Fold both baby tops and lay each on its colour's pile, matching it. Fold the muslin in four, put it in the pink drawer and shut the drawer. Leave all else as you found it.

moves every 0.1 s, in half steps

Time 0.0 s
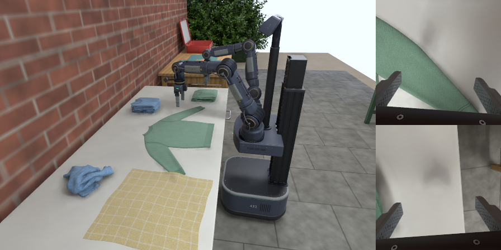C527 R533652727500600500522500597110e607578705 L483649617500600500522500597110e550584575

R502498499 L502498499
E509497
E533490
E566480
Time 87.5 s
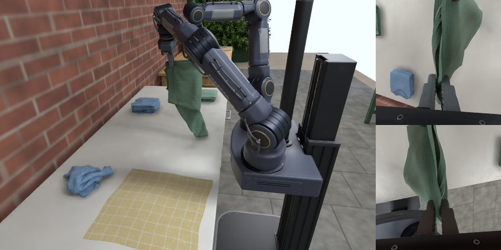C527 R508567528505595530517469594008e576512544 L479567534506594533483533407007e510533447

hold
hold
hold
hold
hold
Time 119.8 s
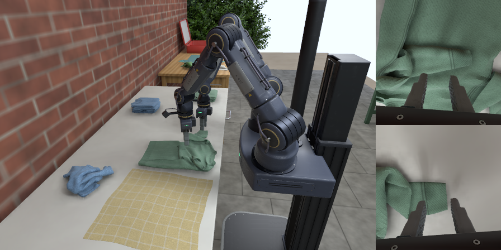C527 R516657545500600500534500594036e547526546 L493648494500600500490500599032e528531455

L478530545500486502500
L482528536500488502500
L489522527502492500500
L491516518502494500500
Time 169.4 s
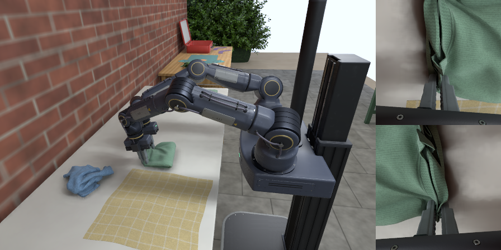C527 R450662504518598497403519517008e509574528 L447663474518598497597482483006e494568436

hold
hold
hold
R506498501 L508498497
R510490500 L509488496
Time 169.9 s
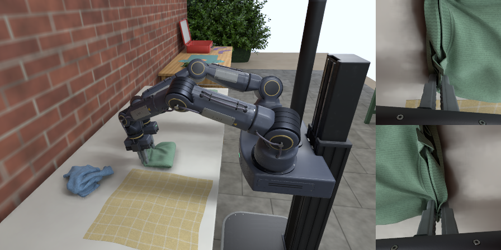C527 R451661504518598497403519517007e509573528 L448662474518598497597481483005e494568436

R514480499500500498500 L511476496
R516468499 L513466495
R516462499 L513462495500500498500
R514462499 L513462495
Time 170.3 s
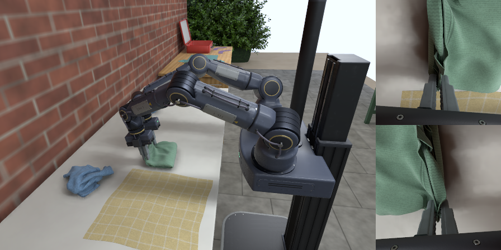C527 R453655504519598497403519517007e511568530 L450656473519598497597481483005e496562434

R512466500 L512466498
R512470500 L510470498498498500500
R510478498 L508476499
R506484499 L506484497
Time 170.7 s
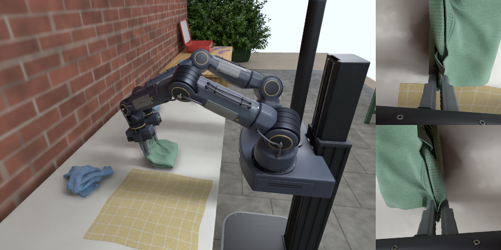C527 R455650504519598497403519517007e513563531 L451650473519598496597481484005e497558433

L506492499
L504496499
L502498500
hold
R504496501 L502498500
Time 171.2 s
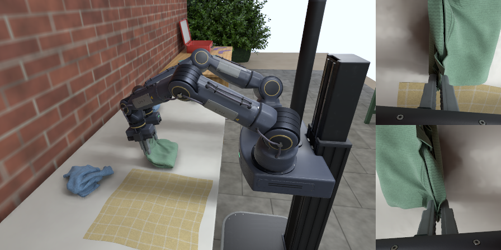C527 R455649504519598497403519517007e513562531 L452649473519598496597480484005e498557433

R510490500 L508490499
R514480499500498502500 L514480497500500502500
R522470496501498504500 L520470496501500504500
R526462495501500506500 L524464496501500504500
